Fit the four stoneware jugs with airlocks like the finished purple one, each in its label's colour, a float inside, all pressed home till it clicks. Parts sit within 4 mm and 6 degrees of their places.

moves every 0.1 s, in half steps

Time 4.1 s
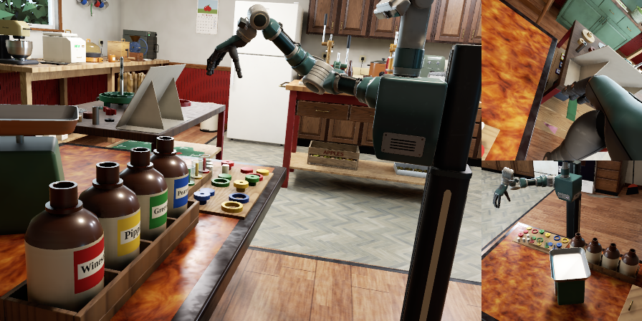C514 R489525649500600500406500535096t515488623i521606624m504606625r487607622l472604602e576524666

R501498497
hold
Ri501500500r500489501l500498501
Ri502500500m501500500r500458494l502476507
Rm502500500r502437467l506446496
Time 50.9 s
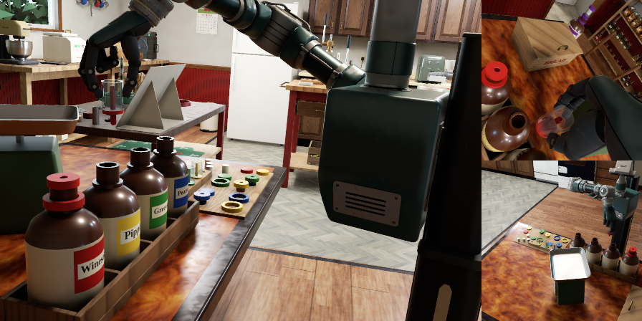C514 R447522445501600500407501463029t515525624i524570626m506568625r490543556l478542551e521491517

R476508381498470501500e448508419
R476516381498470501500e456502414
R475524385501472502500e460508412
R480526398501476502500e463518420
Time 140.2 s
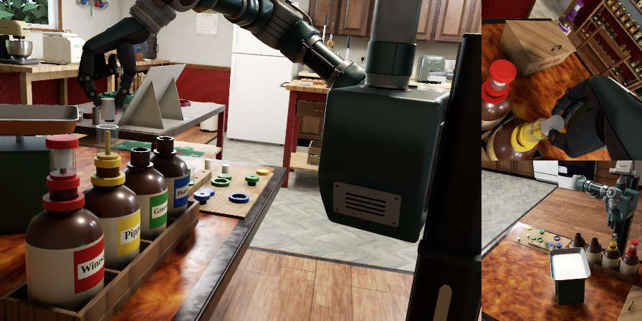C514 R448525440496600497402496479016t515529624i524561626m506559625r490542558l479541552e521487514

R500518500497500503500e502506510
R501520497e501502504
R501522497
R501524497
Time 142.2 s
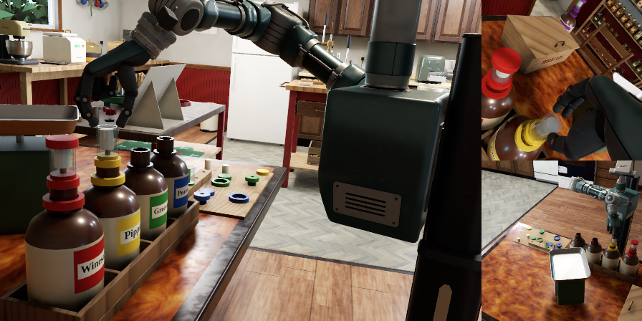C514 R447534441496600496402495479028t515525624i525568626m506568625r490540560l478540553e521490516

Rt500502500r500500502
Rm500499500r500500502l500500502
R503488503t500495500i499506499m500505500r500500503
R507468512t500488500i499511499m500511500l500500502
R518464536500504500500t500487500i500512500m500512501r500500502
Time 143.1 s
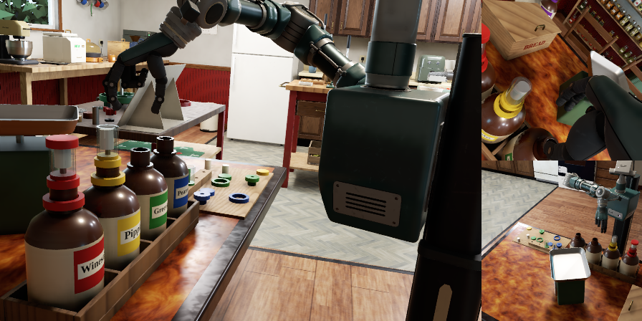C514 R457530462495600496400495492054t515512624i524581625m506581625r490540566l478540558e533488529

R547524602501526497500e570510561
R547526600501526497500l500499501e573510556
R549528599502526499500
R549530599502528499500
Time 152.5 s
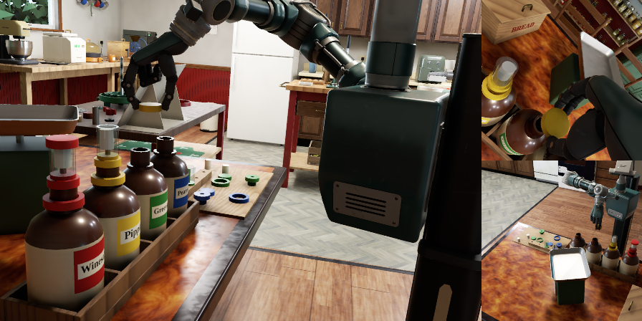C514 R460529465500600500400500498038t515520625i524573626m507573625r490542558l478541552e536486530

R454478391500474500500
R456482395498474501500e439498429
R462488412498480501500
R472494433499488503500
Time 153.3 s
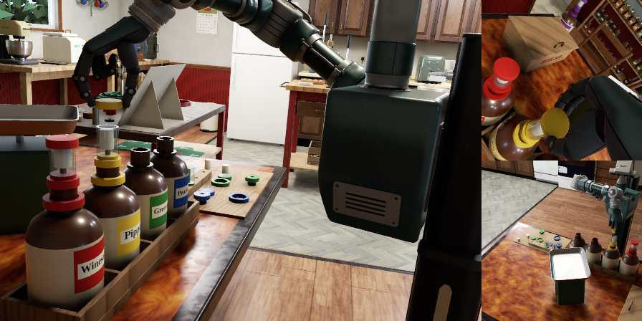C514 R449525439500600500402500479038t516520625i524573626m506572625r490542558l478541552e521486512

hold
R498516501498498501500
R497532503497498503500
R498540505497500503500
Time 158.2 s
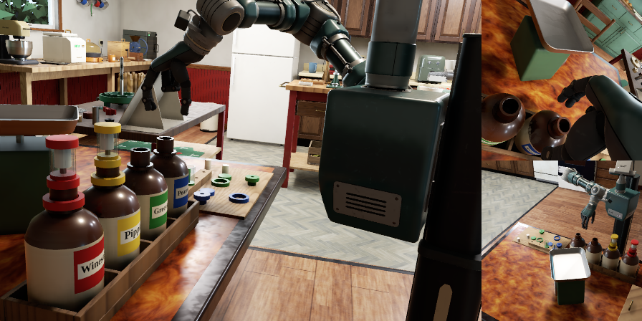C514 R467534485500600500411500546068t515505625i523588625m506589625r490540566l479539560e545483535

R520524569502540499500
R522524569502540499500e524504517
R521524567502540499500e523504515
R519526568502540499500e521506516
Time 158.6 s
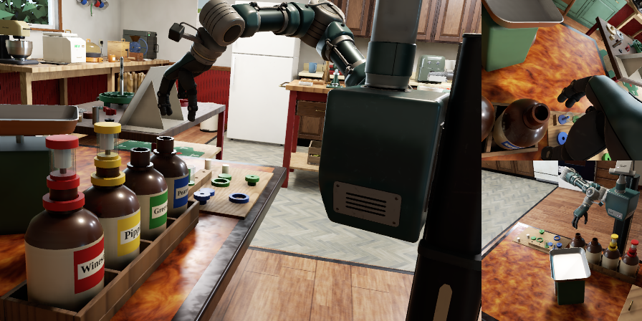C514 R471539500500600500428500569068t515505625i523588625m506589625r490540566l479539560e550484538

R519528568502540499500e517512517
R520528569502540499500e515512518
R519528568500540500500e515514518
R519528568500540500500e515514516
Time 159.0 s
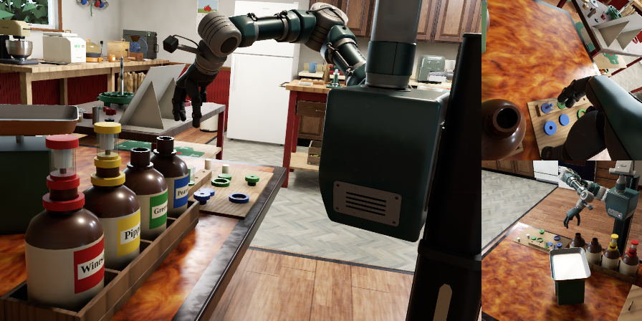C514 R474545514500600499450501586068t515505625i523588625m506589625r490540566l479539560e553487542

R521532565502540499500
R521532565502540499500
R519532566502540499500
R519532568503540501500
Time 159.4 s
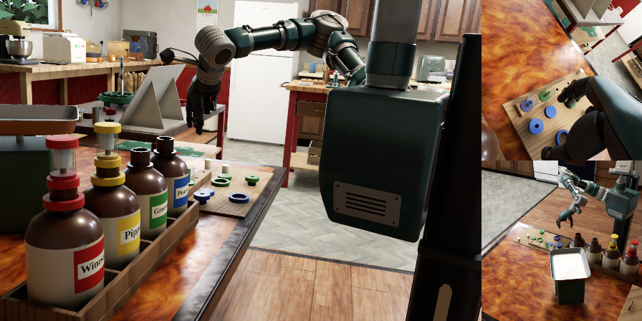C514 R478551529500600500476500597068t515505625i523588625m506589625r490540566l479539560e555490545

R519532566502538499500
R521534565500538500500e507518512
R519534566500540500500e504516511
R520536563502540499500e502518510
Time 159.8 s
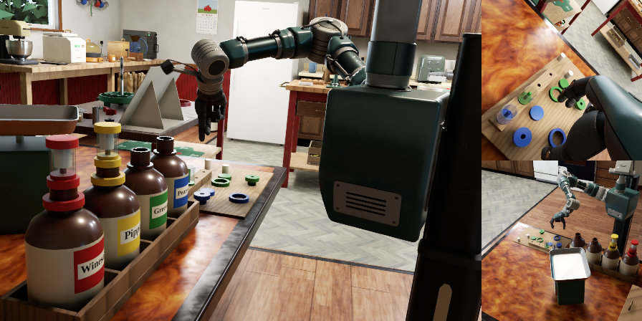C514 R482558543500600499503501600068t515505625i523588625m506589625r490540566l479539560e557494547

R518536564502540499500
R518538564502540499500
R518538564501540502500
R519540561501540502500
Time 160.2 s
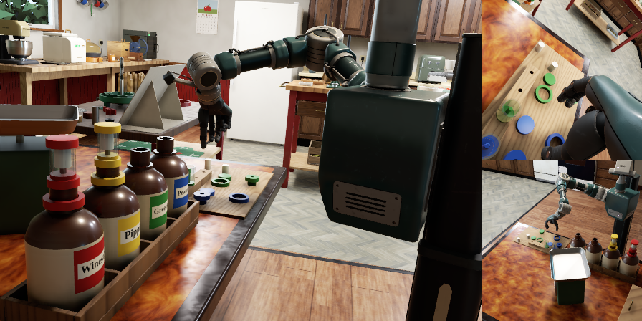C514 R485566556500600500531501595068t515505625i523588625m506589625r490540566l479539560e556499550

R519540561502540499500
R518542559502540499500e487526505
R518544559502540499500e487526505
R518546557500540500500e485532506
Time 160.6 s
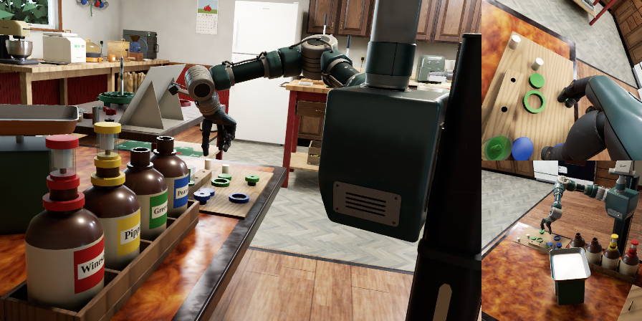C514 R489575569500600500556500583068t515505625i523588625m506589625r490540566l479539560e554505551

R518548557500538500500e481536505
R517550556500538500500
R516550554502540499500
R514550548502536499500
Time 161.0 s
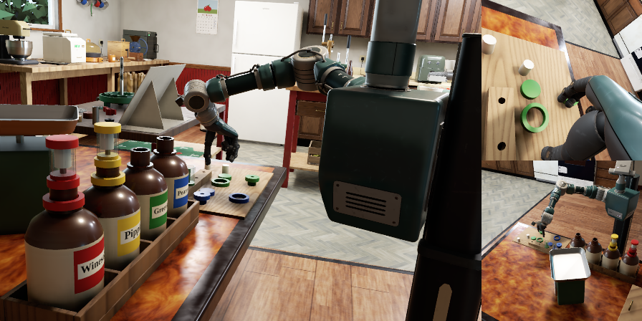C514 R492586581500600500577500564068t515505625i523588625m506589625r490540566l479539560e551512552

R512548543502528499500
R510534531501516502500
R507516512
hold
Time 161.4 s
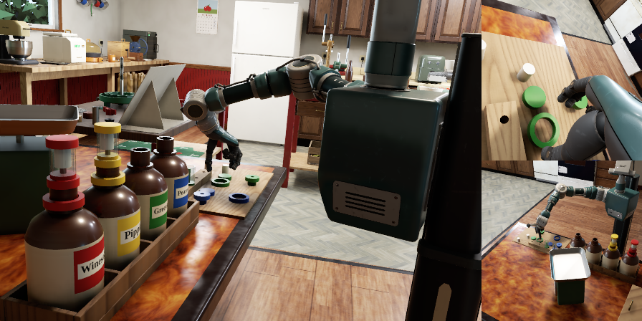C514 R493592587500600500583501556068t515505625i523588625m506589625r490540566l479539560e548518552

R500496496502500499500
hold
hold
R502518495t500502500i500497500m500497500
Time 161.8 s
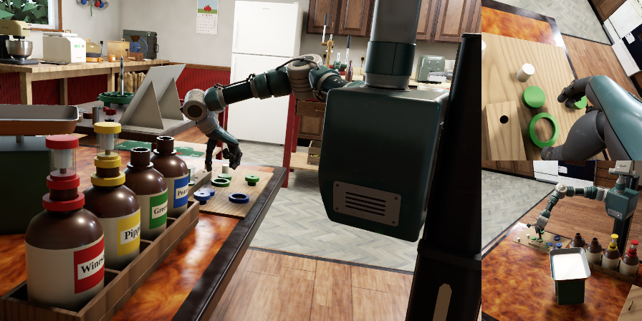C514 R493592587500600500583500556068t515505625i523588625m506588625r490540566l479539560e548518552

R502534493i500499500m500498500
R502546493t500507500i500497500m500497500r500501498l500501498
R500542494t500499500i500499500m500499500r500501500l500501500e486520497
R502536493t500503500i500497500m500497500r500500499l500500499e488514496
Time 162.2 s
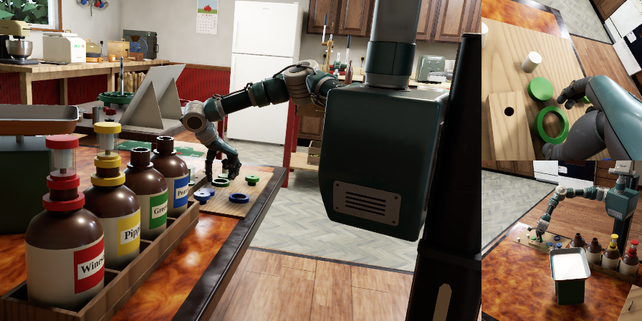C514 R493601586500600500583500556062t515509625i523586625m506586625r490541565l479540559e547522552

R502524495500502500500t500498500i501500500m500501500r500500501l500499501
Rm500501500
R502502499i500501500r500500501
Rt500499500
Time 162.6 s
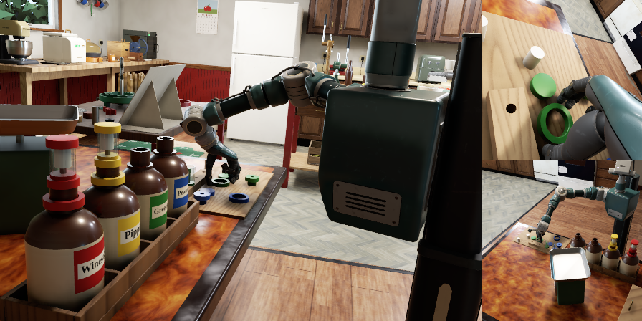C514 R494603586500600500584500555063t515508625i524586625m506586625r490540566l478539559e546523552

R501500497t500504500i500494500m500494500
Rt500510500i500488500m500489500
Rt500511500m500489500
Rt500499500i499500500m500495500
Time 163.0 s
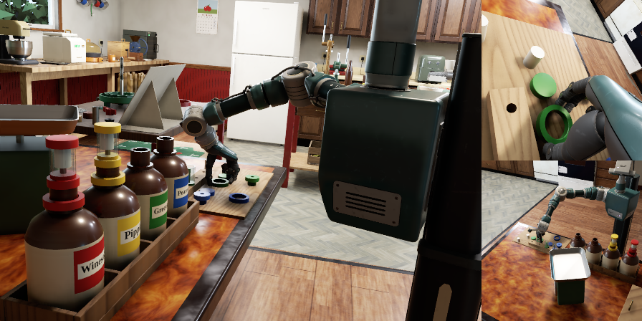C514 R493603586500600500583500555053t515510625i524578626m506577626r490540566l478539559e546523552

Rt500502499i499499499m500499499
Rt500507499i499496499m500498499r500500498l501501498
Rt500509499r500500497
Rt500509500i500496500m500497500r500500497l501500497
Rr500500497l500500498
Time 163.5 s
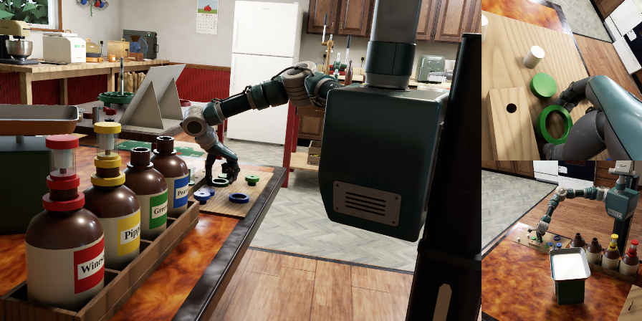C514 R493603586500600500584500555052t515510624i523578625m506577625r490540563l479539557e546523552

Rm500496499r500500497l500500498
Rr500500497l500501498
R501496497
R500472496i500496500r500501498l500501498
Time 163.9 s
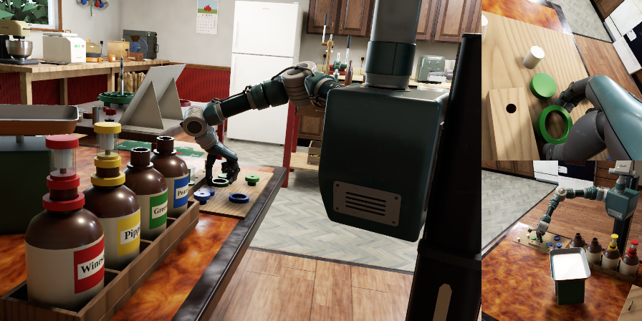C514 R494603586500600500584500555052t515510624i524578625m506577625r490540560l479540554e546523552

R496444491500498500500
R492424479500488500500
R489422466500476500500r500501498l500501499
R487428456500466500500
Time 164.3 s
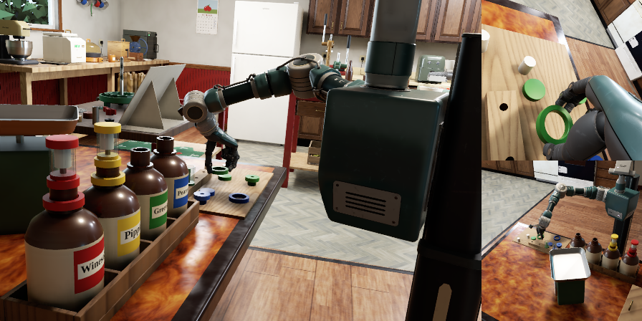C514 R492590582500600500579500561052t515510624i524578626m506577625r490541558l478541553e549516552

R486434452500462500500e520452497
R483442449500460500500
R481444445500460500500
R482448443500460500500
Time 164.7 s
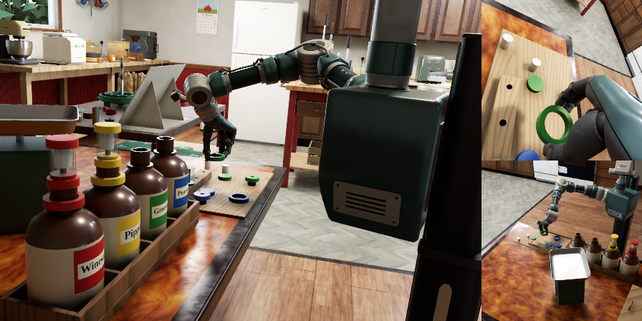C514 R489578572500600500559500581052t515510624i524578626m506577625r490542557l478542552e553507551

R482450443500460500500
R482452441500460500500t502508499r500501500
R479454440500460500500
R478456438498460501500e507472491
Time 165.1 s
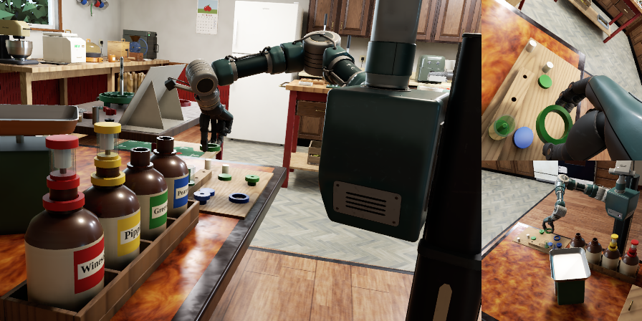C514 R485569561500600501534499594052t516510624i524578626m506577625r490542557l478542552e556501550

R479458435498460501500e505472490
R479458435500460500500e505474490
R479460435500458500500e503480492
R479462435500458500500t499508500i499495499e501480491
